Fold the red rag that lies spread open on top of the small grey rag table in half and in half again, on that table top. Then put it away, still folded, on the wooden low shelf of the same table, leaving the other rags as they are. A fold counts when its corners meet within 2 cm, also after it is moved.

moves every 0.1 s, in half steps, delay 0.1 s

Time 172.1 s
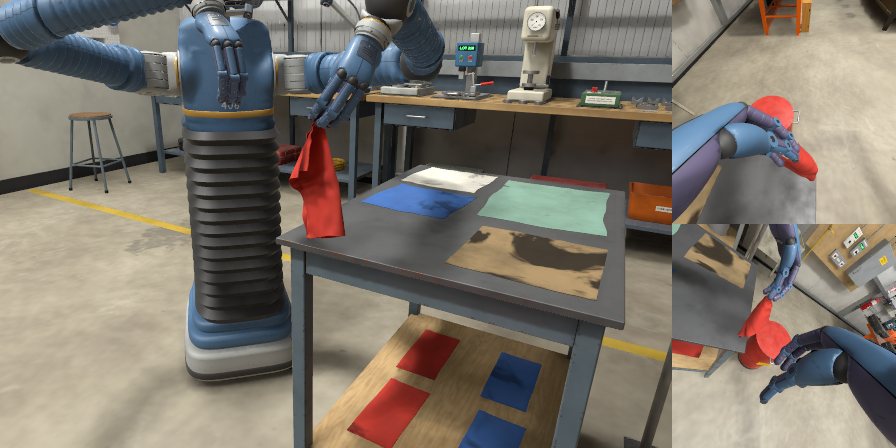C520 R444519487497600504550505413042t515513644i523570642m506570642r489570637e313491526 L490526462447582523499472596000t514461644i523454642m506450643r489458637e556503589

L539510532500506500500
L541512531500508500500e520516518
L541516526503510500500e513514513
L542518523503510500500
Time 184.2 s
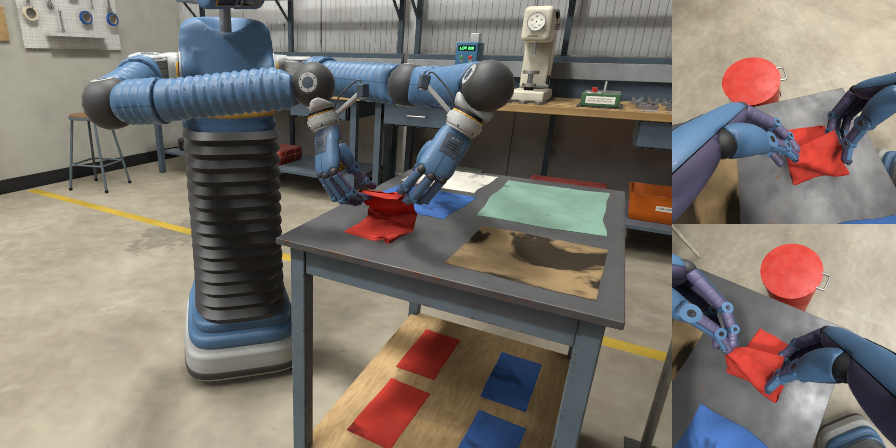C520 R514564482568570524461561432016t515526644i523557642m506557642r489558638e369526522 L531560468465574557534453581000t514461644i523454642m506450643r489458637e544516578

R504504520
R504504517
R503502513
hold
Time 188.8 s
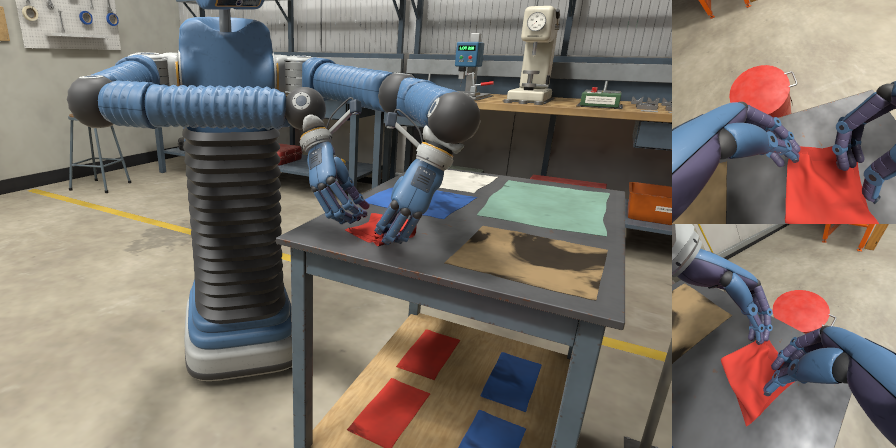C520 R510572475563577508476529407020t515524644i523559642m506559642r489560638e360525521 L521576456472584546532463587000t514461644i523454642m506450643r489458637e538522574

R495500491477470506500
R495500491477470506500
R495500494477470506500
R495502494478472508500
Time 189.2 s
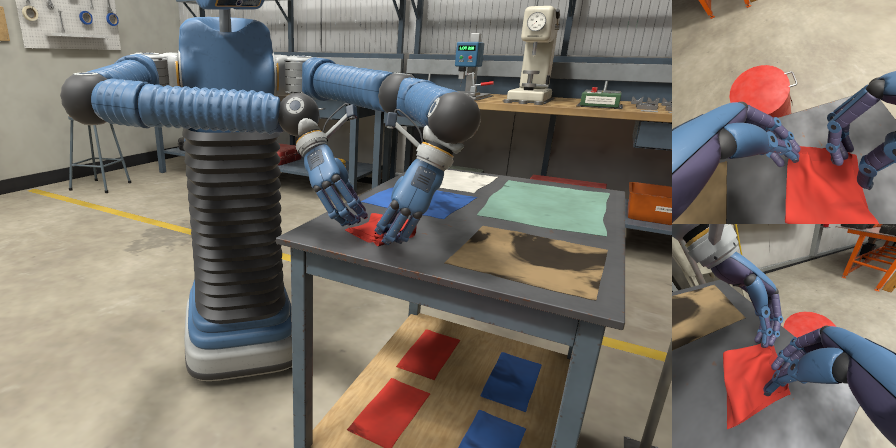C520 R509573473558581508494514401020t515524644i523559642m506559642r489560638e358523520 L521576456472584546532463587000t514461644i523454642m506450643r489458637e538522574

R495502491478472508500
R495504491478472505500
R495508494483478504500
R496516498490486503500
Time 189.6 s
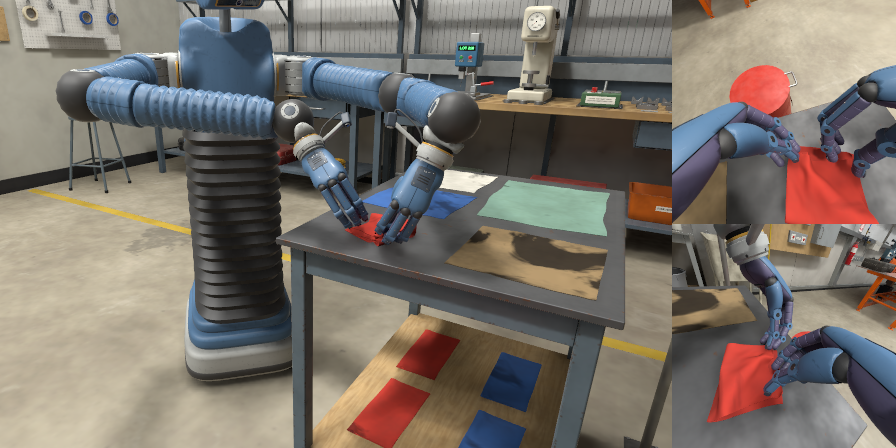C520 R509575471552585506515497401020t515524644i523559642m506559642r489560638e356522520 L521576456472584546532463587000t514461644i523454642m506450643r489458637e538522574

R498518501496494501500
R498518501
R498510501
hold
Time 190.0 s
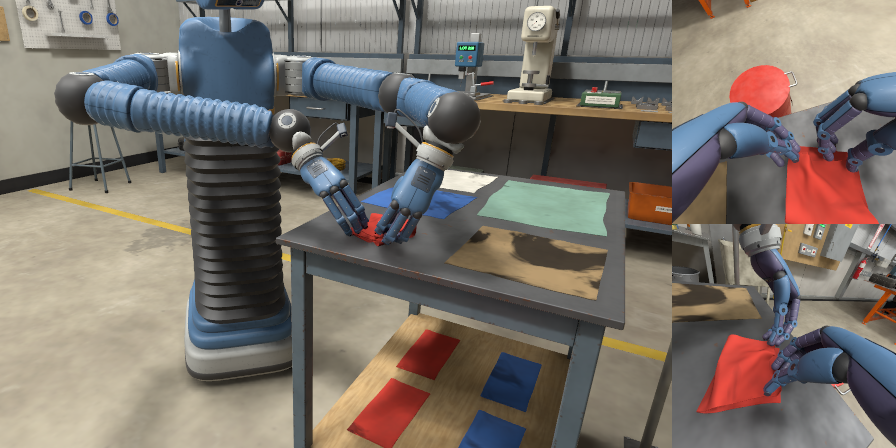C520 R508579470550586505522493403020t515524644i523559642m506559642r490559637e356524520 L521576456472584546532463587000t514461644i523454642m506450643r489458637e538522574

hold
hold
R500498503500500510500r500501500
R503496503501500520500
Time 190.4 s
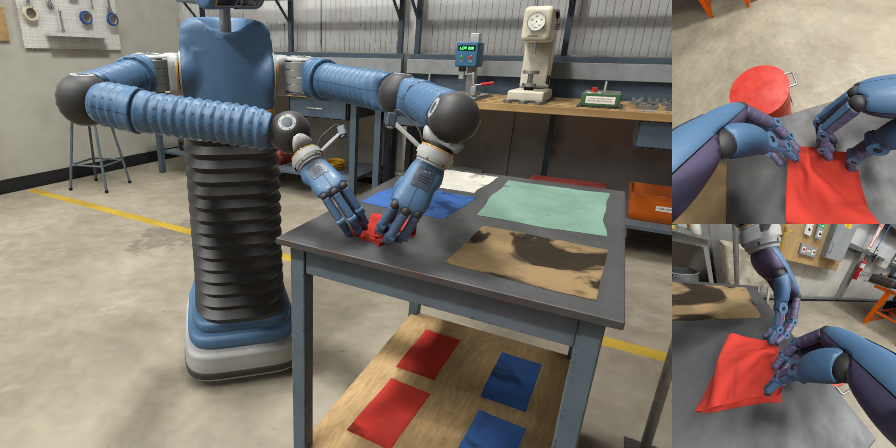C520 R508579470550587505522493403020t515524644i523559642m506559642r490559637e356524520 L521576456472584546532463587000t514461644i523454642m506450643r489458637e538522574

R504496502502502524500r500501501
R504496502503502523500
R501496502503500516500
Rt500501500i500499500m500499500r500498500
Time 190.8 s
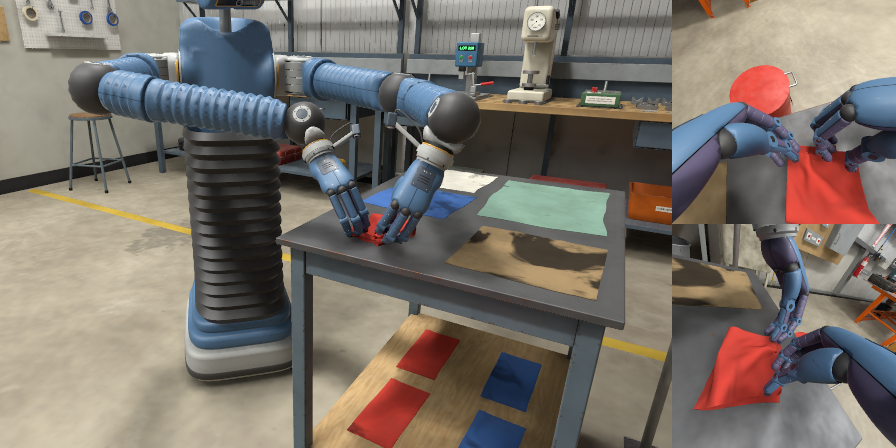C520 R509580471534594506522498403020t515524644i523559642m506559642r490560638e365517521 L521576456472584546532463587000t514461644i523454642m506450643r489458637e538522574

R497496503t500503500r500495500
R497496505t500510500i500496499m500498499r500494500
R497496505t501516500i499493498m500496499
R497496505t501516499i499492497m500495498r500497500
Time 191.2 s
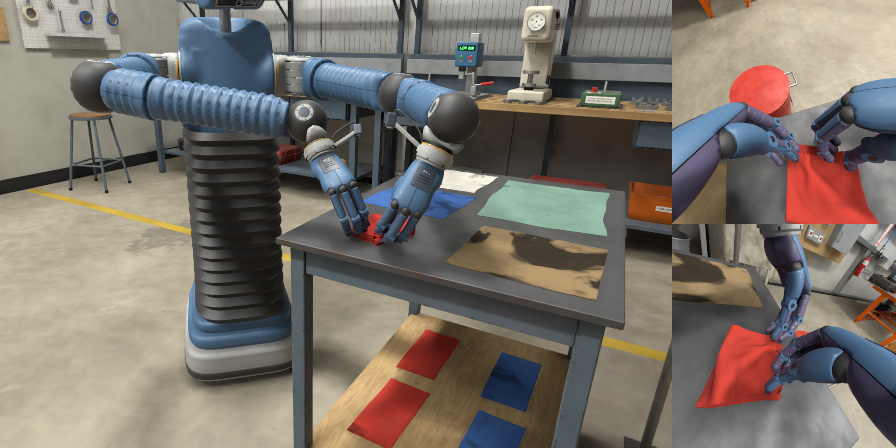C520 R508580471533594506522499403012t515530645i523557641m506557641r490555638e365517521 L521576456472584546532462587000t514461644i523454642m506450643r489458637e538522574

R497496505t501513499i499493498m500495499r500497500
R498496507t500509499i500494499m500495500r500495500
R498496507t500506499m500495500r500495500
R497496505t500500499i500497500m500497500r500496500
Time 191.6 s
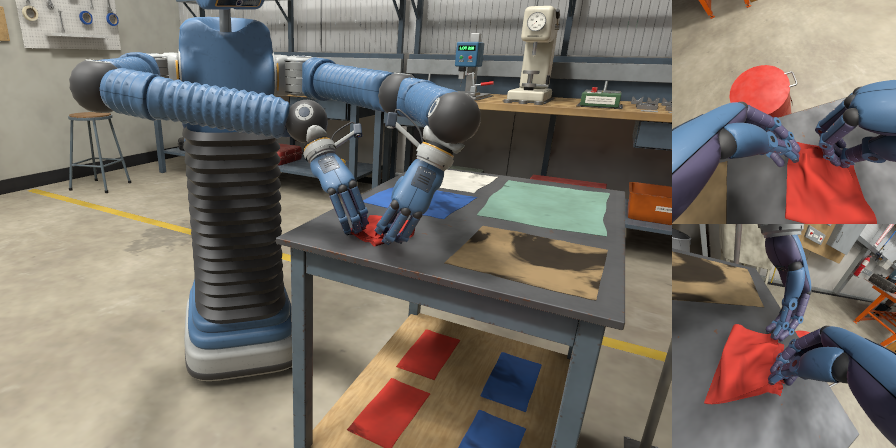C520 R508580472533594506522499403000t515540644i523551640m506552641r490549638e364517521 L521576456472584546532463587000t514461644i523454642m506450643r489458637e538522574

R497496505t500500499m500497500r500497500
R497496505i500497500r500497500
Rt500504500i500496500m500497500
Rt500505500m500497500r500498500
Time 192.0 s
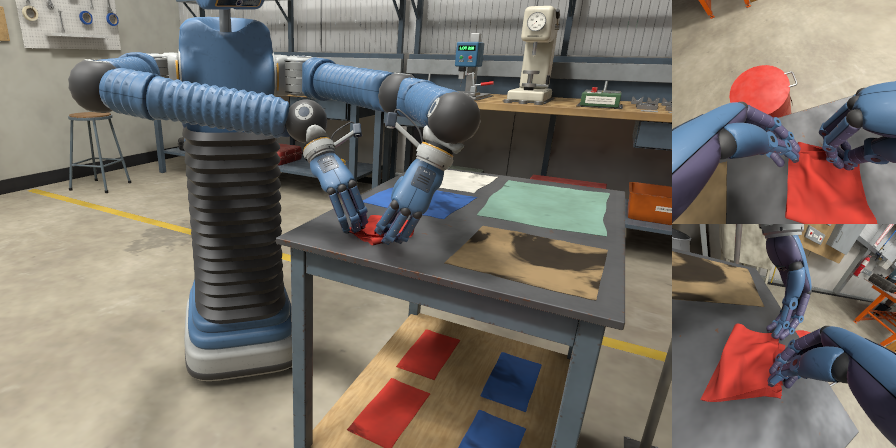C520 R508580473533594506522499403000t515538643i523549641m506550641r490546638e364517521 L521576456472584546532463587000t514461644i523454642m506450643r489458637e538522574

Rt500506499i499496499r500498500
Rt500506499m500497499
Rt500507499i499496499m500497499
Ri499495499m500496499r500499499
Rt500508500
R497494503t501509499i499495498m500496499r500499500
R497490503
R497488503t500506500i499498499m500498499r500502500
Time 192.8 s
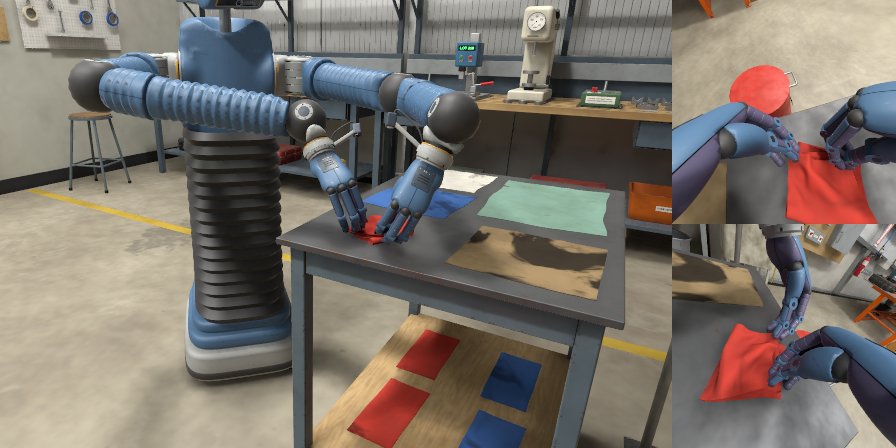C520 R508580473533594506522498403000t515537644i523547642m506549642r490543637e364517521 L521576456472584546532463587000t514461644i523454642m506450643r489458637e538522574

R498488501t500501500i500501500m500499499r500505500
R498490501t500494501i500505501m500504500r500510500
R498490501t500496500i500502500m500502500r500506500
R496482501t500493500i500504500m500505500r500506500
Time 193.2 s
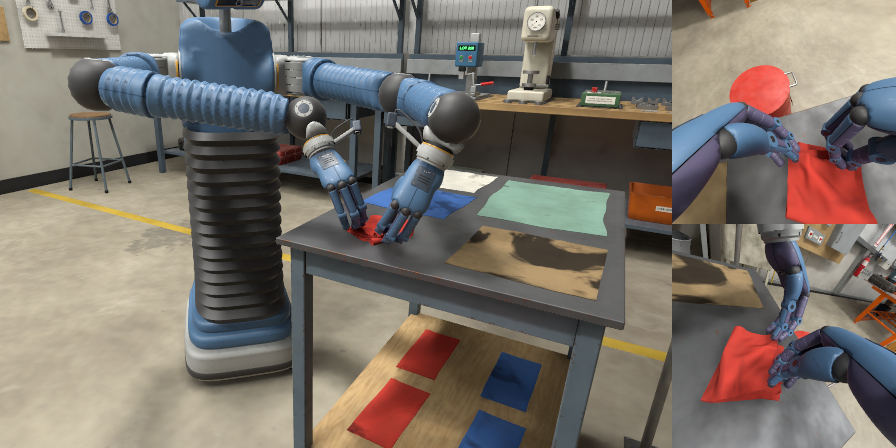C520 R508578473533594506522498403000t515536644i523549642m506549642r490548637e364516521 L521576456472584546532463587000t514461644i523454642m506450643r489458637e538522574

R490468498t500492500i500506500m500506500r500507500
R479454496i500507500m500507500r500507500
R472450497
R477464498
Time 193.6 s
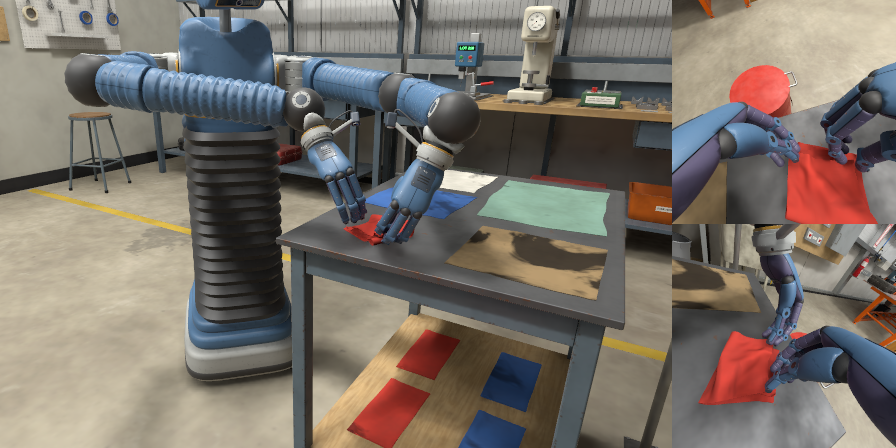C520 R506573472534594506522498403014t515527644i523556642m506556642r490557637e362513521 L521576456472584546532463587000t514461644i523454642m506450643r489458637e538522574

hold
hold
hold
R498496501
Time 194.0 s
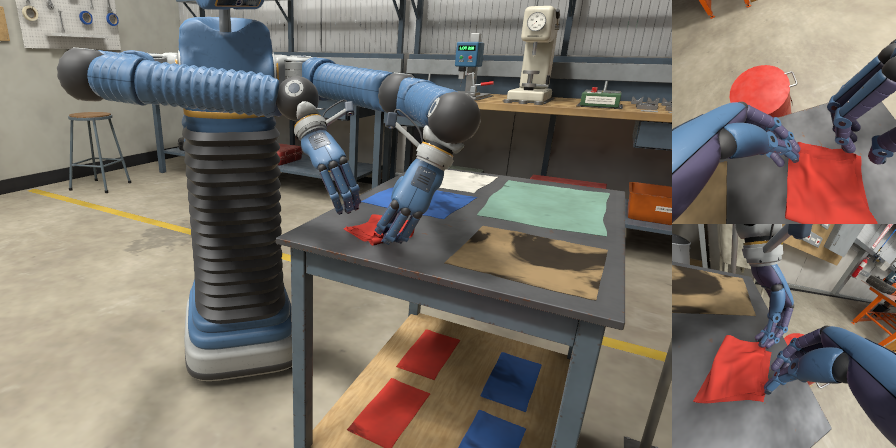C520 R504569472533594506522499403017t515526644i523558642m506558642r490559637e359511520 L521576456472584546532463587000t514461644i523454642m506450643r489458637e538522574

L497494503
R498500504499498498500t500496500i500503500m500503500r500503500
R502508509495492497500t500495500i500504500r500504500
R506520511489484496500
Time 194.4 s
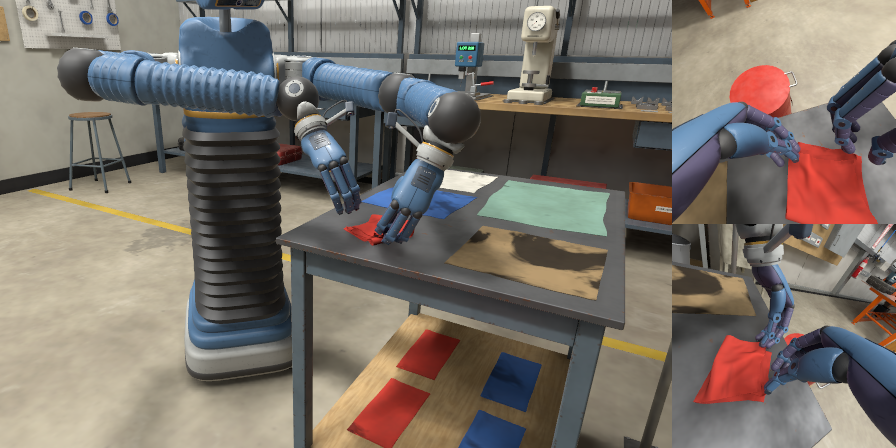C520 R504569472534594506523498403018t515525644i523558642m506559642r490559637e359511520 L521576456472584546532463587000t514461644i523454642m506450643r489458637e538522574

R507530512486476496500
R507534512486476496500e497526500
R505532509491484495500
R502524506495492497500
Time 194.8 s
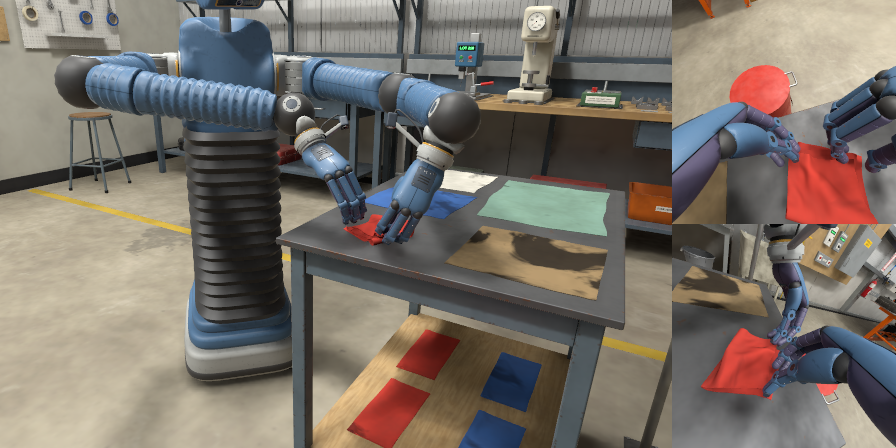C520 R506575474535593503537489408025t515522644i523562642m506561642r490563637e357515520 L521576456472584546532462587000t514461644i523454642m506450643r489458637e538522574

R498520504
R498508501
R497502503500500500500
Rt500501500r500497500 L494496502
